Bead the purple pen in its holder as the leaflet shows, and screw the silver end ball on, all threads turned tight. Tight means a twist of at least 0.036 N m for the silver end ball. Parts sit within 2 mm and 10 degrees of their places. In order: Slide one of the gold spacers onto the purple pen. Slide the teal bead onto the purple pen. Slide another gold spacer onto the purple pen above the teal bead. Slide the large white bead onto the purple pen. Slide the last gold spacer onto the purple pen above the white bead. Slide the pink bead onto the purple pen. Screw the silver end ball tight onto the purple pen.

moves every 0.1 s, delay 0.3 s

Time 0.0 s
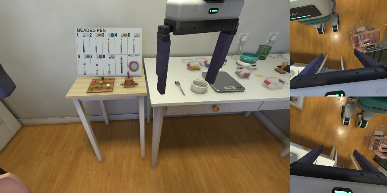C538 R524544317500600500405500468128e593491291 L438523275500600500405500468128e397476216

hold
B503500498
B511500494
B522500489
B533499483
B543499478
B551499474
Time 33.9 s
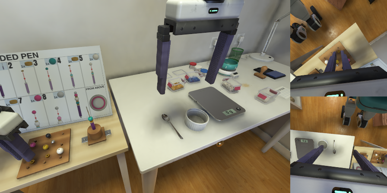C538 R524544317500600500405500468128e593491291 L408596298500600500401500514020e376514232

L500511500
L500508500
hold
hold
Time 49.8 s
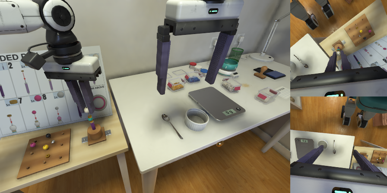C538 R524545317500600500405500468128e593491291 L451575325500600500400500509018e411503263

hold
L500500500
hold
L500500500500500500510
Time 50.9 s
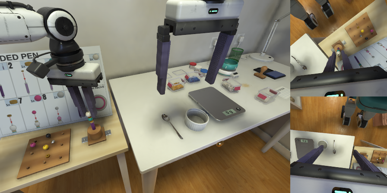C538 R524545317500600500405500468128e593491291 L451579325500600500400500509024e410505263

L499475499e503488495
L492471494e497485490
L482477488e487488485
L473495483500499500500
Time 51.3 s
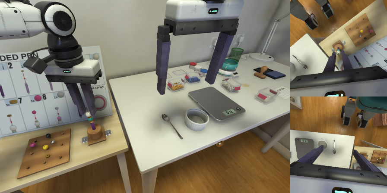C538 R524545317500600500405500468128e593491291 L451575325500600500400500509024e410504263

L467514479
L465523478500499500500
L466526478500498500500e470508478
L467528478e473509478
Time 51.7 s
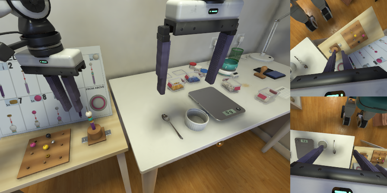C538 R524545317500600500405500468128e593491291 L442569319500600500400500508024e404499257

L468528480499499500500e475511480
L471531482499498500500
L476532484
L484528489
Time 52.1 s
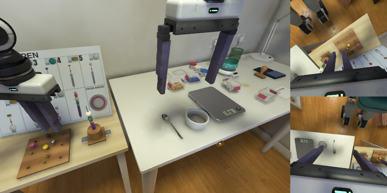C538 R524544317500600500405500468128e593491291 L427580309500600501400500506024e390503246

L491522494
L496514498
L499507499
hold
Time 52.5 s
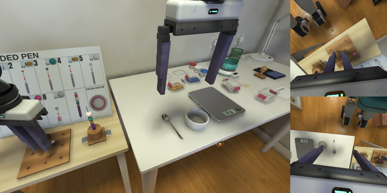C538 R524545317500600500405500468128e593491291 L418594304500600500400500505024e382510240

L500500500500499500500
hold
hold
hold
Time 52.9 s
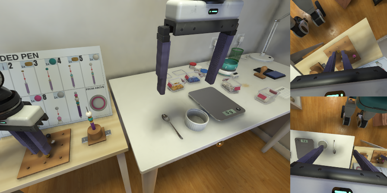C538 R524545317500600500405500468128e593491291 L417597303500600500400500504024e381512240

L501507501500500500496
L501514501
L500516500e501503503
L500514500
L500510500
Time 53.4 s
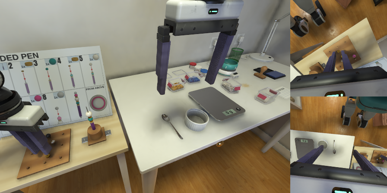C538 R524545317500600500405500468128e593491291 L417598303500600500400500504024e381512240

L500508500
hold
hold
hold
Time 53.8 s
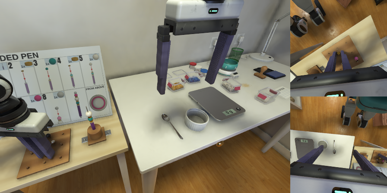C538 R524545317500600500405500468128e593491291 L417604303500600500400500504020e381514242

hold
L500500500500500500496
hold
L500500500500500500496
L500500500500500500496
hold
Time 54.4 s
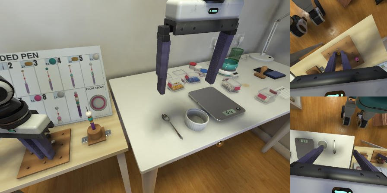C538 R524545317500600500405500468128e593491291 L418605303500600500400500504020e381514242

L500500500500500500497
hold
L500500500500500500497
L500498500
L500488500
L501476501
L506465504500500500497
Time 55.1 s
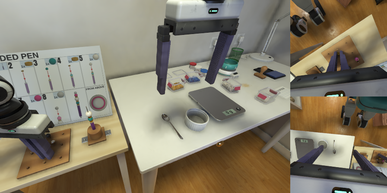C538 R524545317500600500405500468128e593491291 L418605303500600500400500504011e381514242

L511458507e510481502
L518457511e516479508
L524460515e520482513
L528463518e523484517
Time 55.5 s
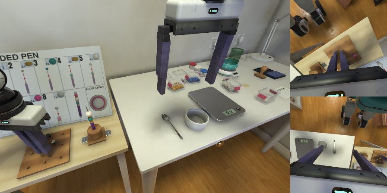C538 R524545317500600500405500468128e593491291 L419595304500600500400500504011e382511241

L530466519e526485519
L532468520e529487519
L533470521e532489520
L533472521
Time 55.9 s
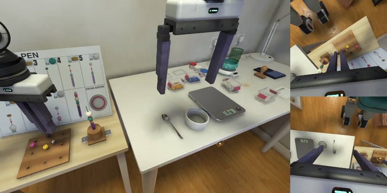C538 R524544317500600500405500468128e593491291 L428577310500600500400500504011e390502246

L532476520
L526488516
L517500511
L508505506
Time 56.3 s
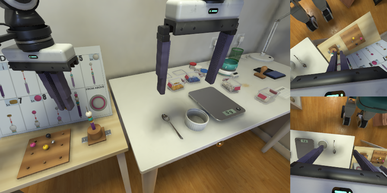C538 R524545317500600500405500468128e593491291 L443563320500600499400500504011e404497255

L502504502
L500502501501500500500
hold
hold
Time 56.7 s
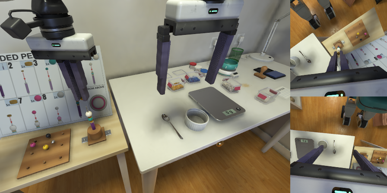C538 R524545317500600500405500468128e593491291 L451561325500600499400500504011e413498261

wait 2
L500501500
L500504500
L499506500
L499506500
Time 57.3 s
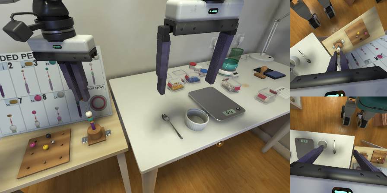C538 R524545317500600500405500468128e593491291 L451561325500600500400500504011e413498261

L500505500
L501505500
L500506500e500499499
L500506500
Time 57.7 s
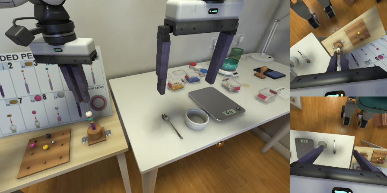C538 R524545317500600500405500468128e593491291 L451563325500600500400500504011e412499261

L500505500
L500506500
L500506500
L500505500
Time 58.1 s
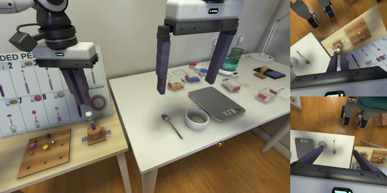C538 R524545317500600500405500468128e593491291 L451566325500600500400500504011e412499261

L500505500
L500505500
L500506500
L500506500
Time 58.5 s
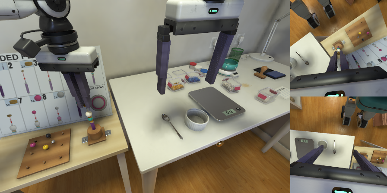C538 R524545317500600500405500468128e593491291 L451568325500600500400500504011e411500261

L500505500
L500505500
L500506500
L500506500
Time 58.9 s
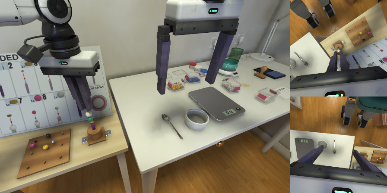C538 R524545317500600500405500468128e593491291 L451571325500600500400500504011e411501262

L500505500
L500503500
hold
hold
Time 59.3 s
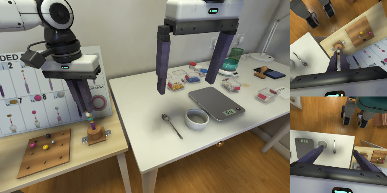C538 R524545317500600500405500468128e593491291 L451573325500600500400500504011e410502262

L500500500500500500513
hold
hold
hold
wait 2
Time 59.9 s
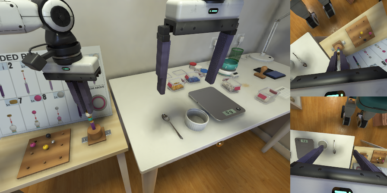C538 R524545317500600500405500468128e593491291 L451574325500600500400500504011e410503262

L500497500
L499484500
L494474499e501489494
L477483494500498500500e488491487
L459499490500496500500e474498483
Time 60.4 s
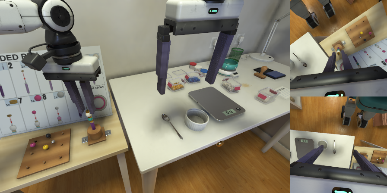C538 R524545317500600500405500468128e593491291 L451574325500600500400500504024e410502262

L453512489500494500500e468505482
L454519489500493500500e469509482
L455523489499494500500e472511483
L455524490499494500500e474512483
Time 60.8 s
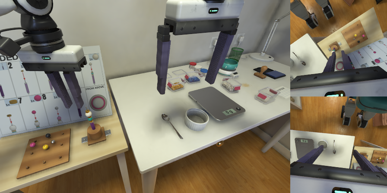C538 R524544317500600500405500468128e593491291 L441567323500600500400500501024e405499257

L455524490500493500500e476511482
L456525490500493500500
L460528490500494501500
L465531491500494501500
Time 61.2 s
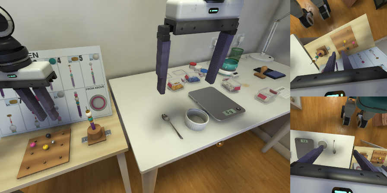C538 R524544317500600500405500468128e593491291 L421577318500600500400500491024e391504249

L476529494500495500500
L487524497500497500500
L495514499
L499505500e501498501
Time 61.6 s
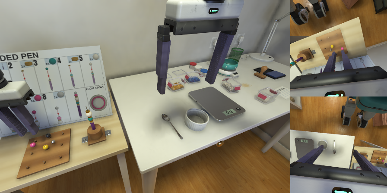C538 R524544317500600500405500468128e593491291 L403589313500600500402500481024e382511242

L500501501
hold
hold
hold
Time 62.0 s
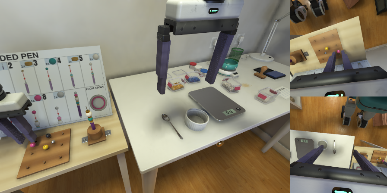C538 R524545317500600500405500468128e593491291 L400596312500600500402500478024e381514241

hold
L500507500
L500514499
L500516499
L501513500
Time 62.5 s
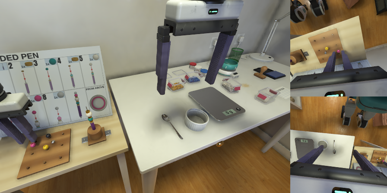C538 R524545317500600500405500468128e593491291 L399597313500600500402500478024e381513241

L501510500
L500507500
hold
L500501500
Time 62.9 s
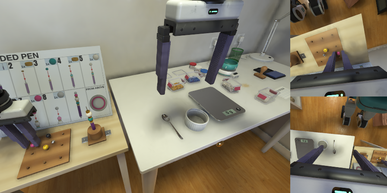C538 R524545317500600500405500468128e593491291 L400603312500600500402500478024e381516242

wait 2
L500500500500500500496
hold
L500500500500500500496
L500500500500500500496
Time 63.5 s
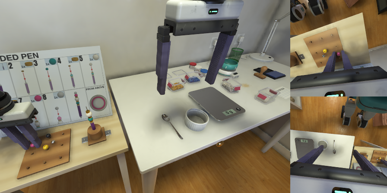C538 R524545317500600500405500468128e593491291 L400605312500600500402500478024e380517242

hold
L500500500500500500496
hold
L500500500500500500496
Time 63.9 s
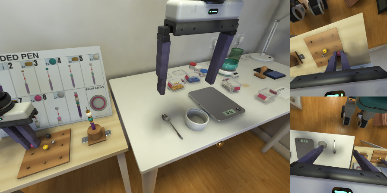C538 R524545317500600500405500468128e593491291 L400605312500600500402500478016e380517242

L500498500500500500505
L500488500
L501476501
L508466502e507483501
L516460504
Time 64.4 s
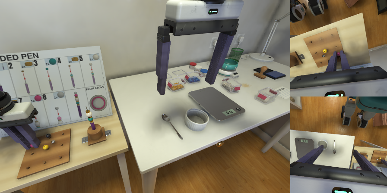C538 R524545317500600500405500468128e593491291 L400604312500600500402500478015e380517242

L524460505
L530463507
L535467508
L538471509e522483515
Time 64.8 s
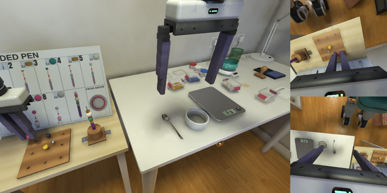C538 R524545317500600500405500468128e593491291 L403590313500600501402500478015e383510242

L539473509e525483515
L541475509
L541475510
L541476510
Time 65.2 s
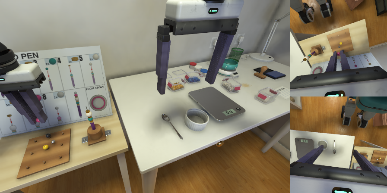C538 R524545317500600500405500468128e593491291 L418575317500600500402500478015e391503247

L541479510e530490515
L540483509e531491514
L531493507
L520504505
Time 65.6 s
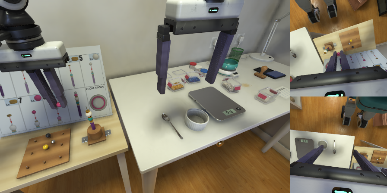C538 R524544317500600500405500468128e593491291 L437563321500600500402500478015e403498254

L509507503
L503504501
hold
hold
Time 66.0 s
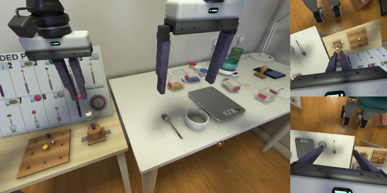C538 R524544317500600500405500468128e593491291 L450560324500600500402500478015e413496260

hold
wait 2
L500502500
L500504500
L500505500
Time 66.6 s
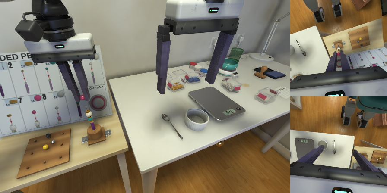C538 R524544317500600500405500468128e593491291 L451561325500600500402500478015e413497260

L500506500
L500506500
L499505500
L500505499
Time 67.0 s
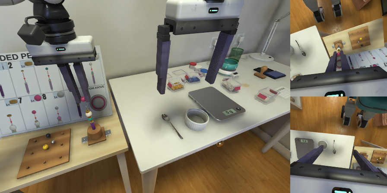C538 R524544317500600500405500468128e593491291 L451563325500600500402500478015e413497260

L500506499
L500506500
L500505500
L500505500
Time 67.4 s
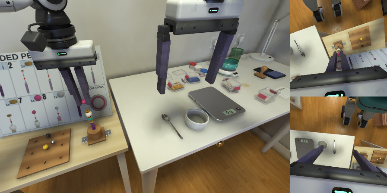C538 R524544317500600500405500468128e593491291 L451565324500600500402500478015e412498260

L500506500
L500506500
L500506500
L500505500
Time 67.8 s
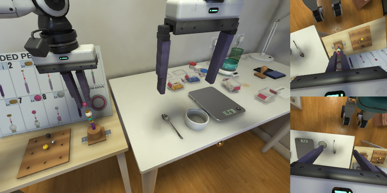C538 R524544317500600500405500468128e593491291 L451568325500600500402500478015e411499261

L500505500
L500505500e501499500
L500506500
L500504500
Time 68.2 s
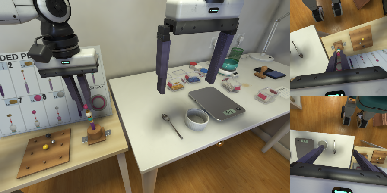C538 R524544317500600500405500468128e593491291 L451570325500600500402500478015e411500261

hold
hold
L500500500
hold
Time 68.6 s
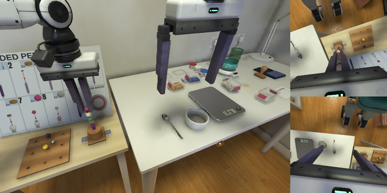C538 R524544317500600500405500468128e593491291 L451572324500600500402500478015e411500261

L500500500500500500510
L500500500500500500507
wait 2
L499495500
L498483500
L490480498
L474495493500501500500
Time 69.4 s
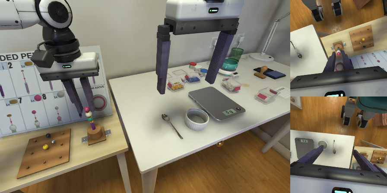C538 R524544317500600500405500468128e593491291 L451572325500600500402500478022e411500261

L461513490500503500500e472503485
L458523490499503500500e472507485
L461527490499503500500
L463530491500503500500
